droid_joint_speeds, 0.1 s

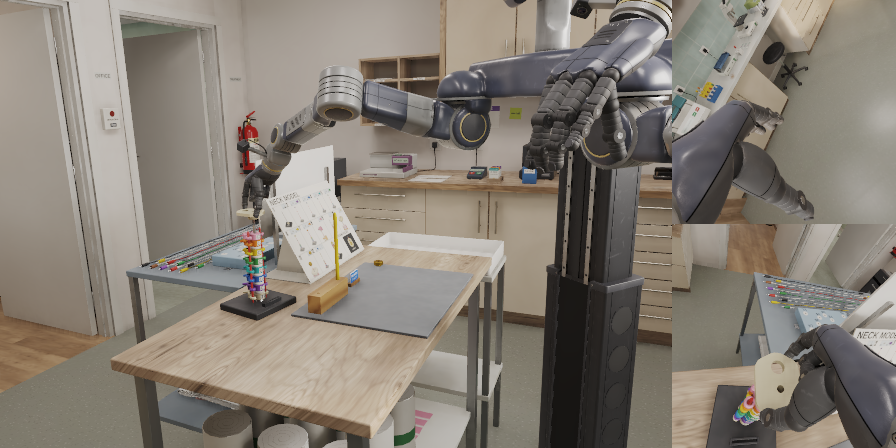R joints 6 104 112 80 -90 -34 -5, 480 -613 280, 24 1 -97, 13 -99 2, 46, tips 16 5 124, 14 88 125, 6 45 62, -10 43 56, -22 42 51. L joints 90 93 -40 107 96 -102 19, 364 380 499, 0 0 -100, -100 0 0, 96, tips 15 12 123, 21 -106 124, 4 -106 125, -13 -107 122, -28 -104 102. Torso joints 737. Base. Camera 831 805 565, -38 -90 -23, -92 40 -4

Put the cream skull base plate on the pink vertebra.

[0.00, -0.07, 0.05, 0.00, 0.09, 0.06, -0.04, 0.68, 0.000, 0.000, 0.000, 0.000, 0.000, 0.000, 0.000, 0.000, 0.000, 0.000, 0.000, 0.000, 0.000, 0.000, 0.000, 0.00, -0.01, -0.01, 0.00, -0.01, 0.00, -0.01, 0.00, 0.000, 0.000, 0.000, 0.000, 0.000, 0.000, 0.000, 0.000, 0.000, 0.000, 0.000, 0.000, 0.000, 0.000, 0.000, 0.001, 0.000, 0.000, 0.00]
